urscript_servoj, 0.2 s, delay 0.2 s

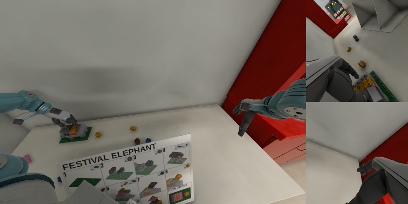R joints 99 47 -86 115 -121 81 -110, 526 -179 259, 0 0 -100, 100 0 0, 96, tips 15 -12 123, 21 106 124, 4 106 125. L joints 54 97 -84 67 151 -68 -114, 285 610 97, 0 1 -100, -51 86 1, 23, tips 15 -21 124, 15 -75 125, 6 -43 74. Torso joints 301. Base. Camera 148 32 586, 70 30 -65, 40 -92 0
servoj([1.7360, 0.8167, -1.4950, 2.0112, -2.1092, 1.4169, -1.9201]) # right
rq_move(0) # right
set_thumb([0.015, -0.012, 0.123]) # right
set_index([0.021, 0.106, 0.124]) # right
set_middle([0.004, 0.106, 0.125]) # right
servoj([0.9472, 1.6883, -1.4615, 1.1637, 2.6326, -1.1937, -1.9813]) # left
rq_move(193) # left
set_thumb([0.015, -0.021, 0.124]) # left
set_index([0.015, -0.075, 0.125]) # left
set_middle([0.006, -0.043, 0.074]) # left
set_torso([0.301])
set_base([0.000, 0.000, 0.0000])

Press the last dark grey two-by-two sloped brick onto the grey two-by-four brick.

servoj([1.7374, 0.8169, -1.4941, 2.0121, -2.1082, 1.4182, -1.9200]) # right
servoj([0.9499, 1.6989, -1.4543, 1.1704, 2.6337, -1.2076, -1.9772]) # left
rq_move(179) # left
set_thumb([0.015, -0.016, 0.125]) # left
set_base([0.000, 0.000, 0.0002])
